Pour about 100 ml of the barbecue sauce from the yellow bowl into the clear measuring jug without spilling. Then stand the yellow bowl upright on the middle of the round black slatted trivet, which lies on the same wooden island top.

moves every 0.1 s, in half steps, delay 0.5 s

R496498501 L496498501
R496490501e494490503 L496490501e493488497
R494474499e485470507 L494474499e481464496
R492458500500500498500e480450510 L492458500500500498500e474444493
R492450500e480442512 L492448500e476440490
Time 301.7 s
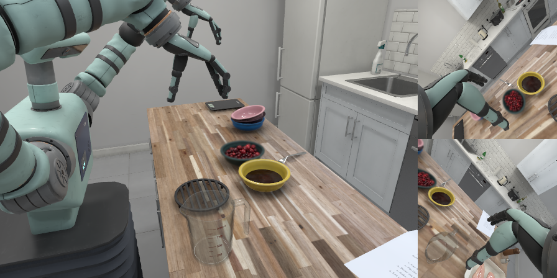C524 R491537382500600500597500523081t513490603i518589604m503590605e423513320 L493524482500600500403500477081t513510603i518411604m503411605e428518526

R496448501e487442515 L494446501e484444489
R500454500e492446512 L500456502e490450490
R504466501e493450507 L505468503e491456496
R504484501e497464505 L504484501e494470499
R502496502 L502496502
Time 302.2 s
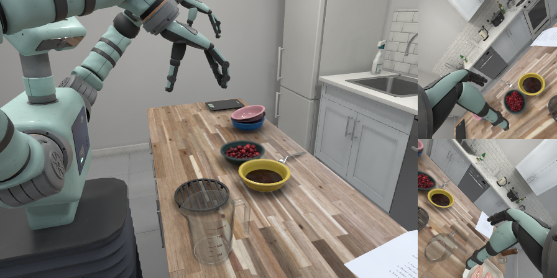C524 R490529382501600500597500523081t513490603i518589604m503590605e419504322 L492516482501600500403501477081t513510603i518411604m503411605e423507524

R498498500500500500500
L496496501500500500500
hold
Lm500501500
R496496499 L498500498500502498500t500495501i500505501m500505500
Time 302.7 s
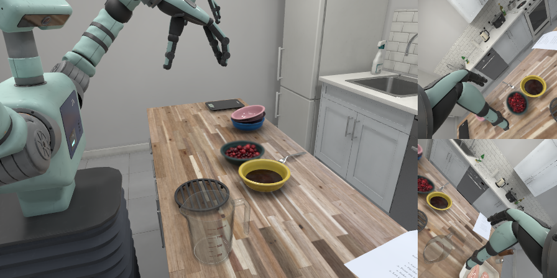C524 R491523382500600500597500523081t513490603i518589604m503590605e417493324 L493509482501600500403501477081t513510603i518411604m503411605e421497523

R497496495500502500500e505504495 L503508495501504494500
R500498488500506500500e508508488 L508526490500506490500i500505501m500505500
R500498480500510500500e506510487 L513546483501508484500t500494500i500505500m500505500
R499498472500514500500e503514483 L516568478500510482500t500497500i500503500m500501500
R499498465500516500500e506518480 L514584479500510480500t500489501i500506501m500503500
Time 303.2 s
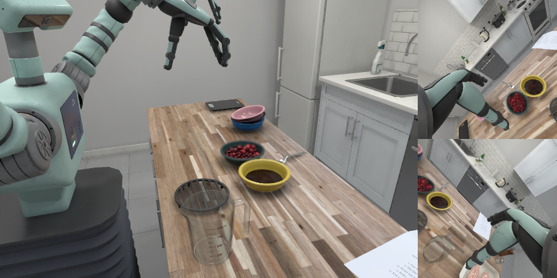C524 R491522382500600500597500523081t513490603i518589604m503590605e417493324 L493509482501600500402501478081t513509604i518412605m503412605e421498523

R500498461500518500500e508520478 L510592480500510480500t500499500i500501500
R500498457500522500500e508520476 L508596480500512482500t500491501i500505501m500504500
R501500451498524500500e502518479 L508598480501510484500t500503499i500499499m500501500
R502500447498524500500 L509598482501508484500
R502500447498526500500 L507598484501510484500
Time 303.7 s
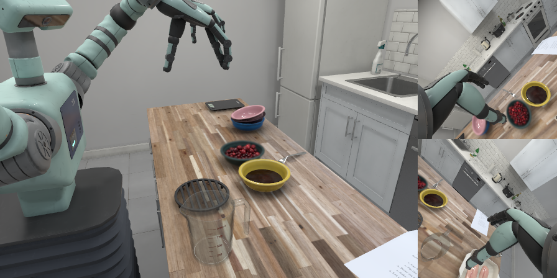C524 R491523375500600500599500512081t513490603i518589604m503590605e418497320 L498525477516599500402516486069t513501605i518420606m504418605e423506530

R501500445498528500500 L507598486499510484500
R501500443500526500500 L509600486499508486500t500501500
R501500443500526500500 L512598487501508485500
R501500445498528500500 L514596487501508485500
R501500445498528498500e496498501 L516598489501508485500e524576499
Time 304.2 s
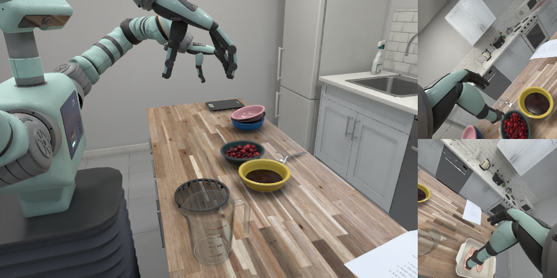C524 R493523361500600501600501490081t513490603i518589604m503590605e418502314 L501552472532595499405532495067t513500604i518421605m504420605e427520536

R502498447498526498500e495504493 L518598490501508484500e522580496
R501498451498522500500e495504495 L518598490501508484500e517584495
R499500455498520500500 L523596491501508484500e515584491
R500498459498520500500 L527592491501508484500e510586488
R499498465498518500500 L527584493500506488500e509574484
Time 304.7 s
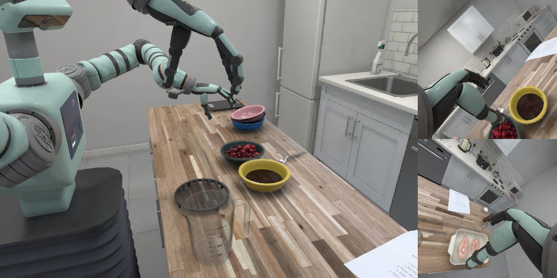C524 R494524346500600501594501465081t513490603i518589604m503590605e415505311 L506581468544590497410544503068t513501604i518421605m504420605e435539537

R499498472498514500500 L528572497500504492500e509554482
R498498480500510500500 L522552498
R498496488500506498500 L514532499
R497496495498504498500 L508516500
hold
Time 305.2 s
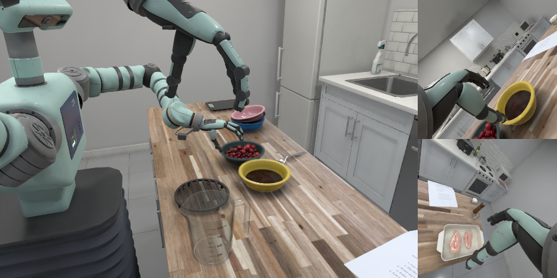C524 R495525333499600500585501448081t513490603i518589604m503590605e414505310 L514607465555583494417556509068t513501604i518421605m504420605e439562534

R496496501500500500500 L498496502
hold
hold
hold
hold
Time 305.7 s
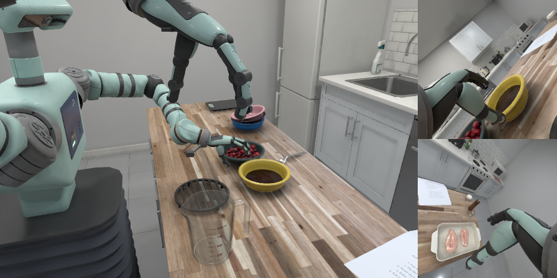C524 R495525330500600500582500443081t513490603i518589604m503590605e413505310 L518616464557582493418557510068t513501604i518421605m504420605e440568531

R493494504 L496494503
hold
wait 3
L504512499
L510526498
L516536497
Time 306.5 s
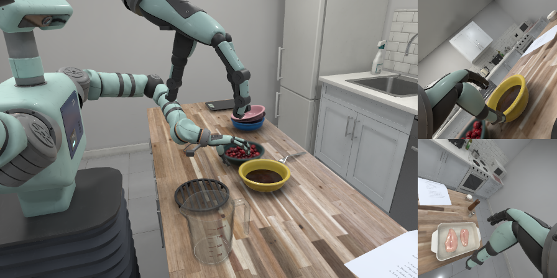C524 R495525330500600500582500443081t513490603i518589604m503590605e413505310 L518616465557582494418557510068t513501604i518421605m504420605e440568531

L520542498e510522480
L520538498
L518532498
L514526499
L508518500
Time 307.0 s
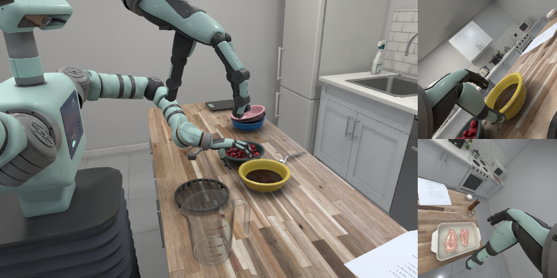C524 R495525330500600500582500443081t513490603i518589604m503590605e413505310 L520621464557582494418557510068t513501604i518421605m504420605e440572529

L502506502
hold
L498498500
hold
Li500506500m500506500
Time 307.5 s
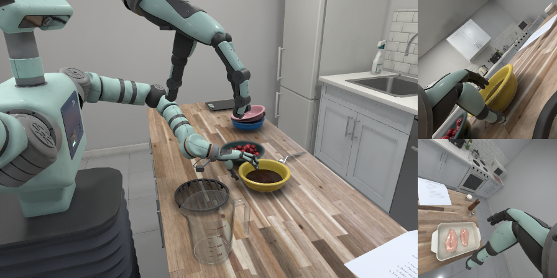C524 R495525330500600500582500443081t513490603i518589604m503590605e413505310 L525630463557582494418557510068t513501604i518421605m504420605e442577524

Li500518500m500515500
Li502510502m499511502
Li501518498m500517496
Li500518496m500517495
Li499518496m501517494
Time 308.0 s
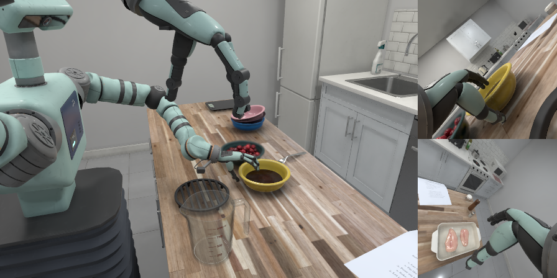C524 R495525330500600500582500443081t513490603i518589604m503590605e413505310 L526631463557582494418557510067t513501604i518422605m504421605e442577524

Li499516493m501515492
Li499516492m501514491
Li499515491m500513492
Li498512491m500511494
Li499507493m500509495
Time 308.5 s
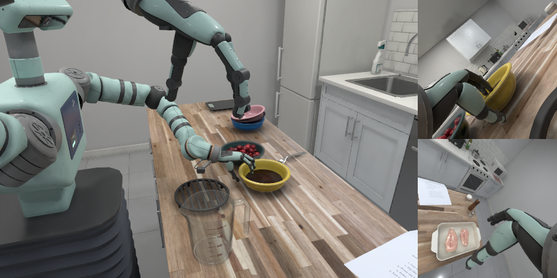C524 R495525330500600500582500443081t513490603i518589604m503590605e413505310 L526631463557582494418557510041t513501604i518449603m504447601e442577524

Li499505494
Li499506492
Lt501495500i500505494
Lt502481501i500502500
Lt502477501i500499502
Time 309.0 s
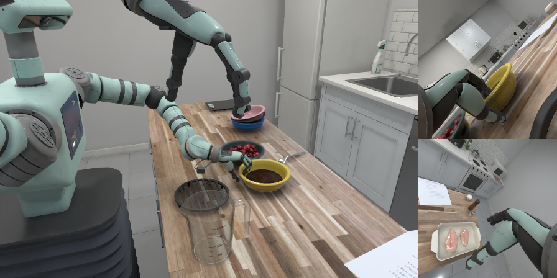C524 R495525330500600500582500443081t513490603i518589604m503590605e413505310 L526631463557582494418557510021t513501604i517468592m504466590e442577524

Lt502478500i500499501
Lt500476499
Lt499478498i500502498
Li500505496
Li500508493m500503497
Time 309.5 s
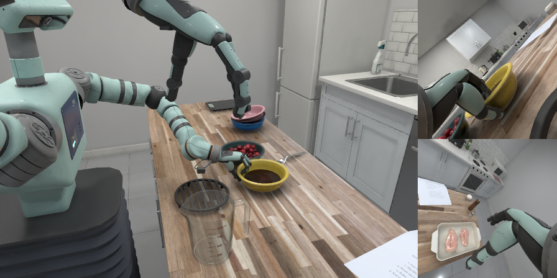C524 R495525330500600500582500443081t513490603i518589604m503590605e413505310 L525631463557582494418557510008t514491605i516471589m505469588e442577524

Li500511490m500505495
Lm500506494
hold
hold
hold
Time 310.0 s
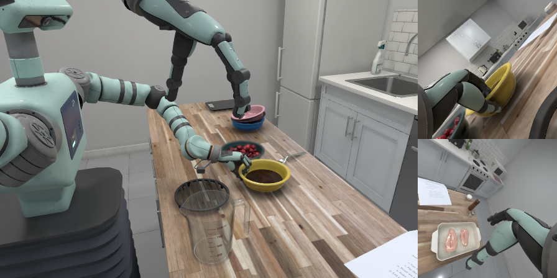C524 R495525330500600500582500443081t513490603i518589604m503590605e413505310 L526631463556582494418557510006t514486607i517468591m504467590e443577524

hold
hold
L496494501
hold
hold
Lt499477496i499502497m500499502
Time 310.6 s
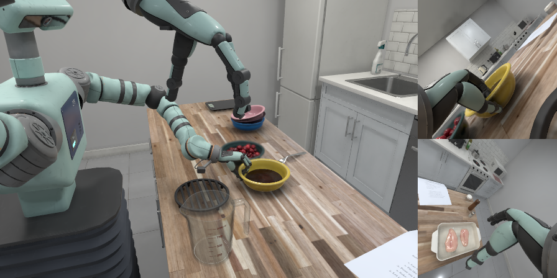C524 R495525330500600500582500443081t513490603i518589604m503590605e413505310 L526631463556583494418556510006t514487607i517469590m504468589e443577524

Lt500465491i499504496m500498504
Lt500463489i498506493m500497505
Lt499463488i498510490m500498504
Lt498464487i498511488m500501500
L496494501t498464486i499511488m500504496
Lt498464486i500511489m499506492
